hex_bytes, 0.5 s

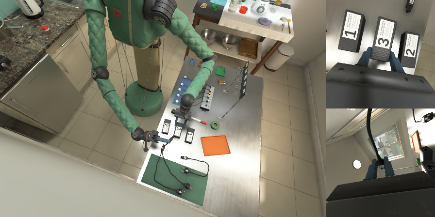R 82 889 242, 93 -24 -28, 29 95 13, 20. L 177 998 394, -13 86 -49, -96 1 28, 49. Camera 1041, 5 88 46, 100 -6 0

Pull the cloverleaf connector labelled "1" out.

8057E17FC86E7DD7DCFFF79480D8B97EC7F77E6A41
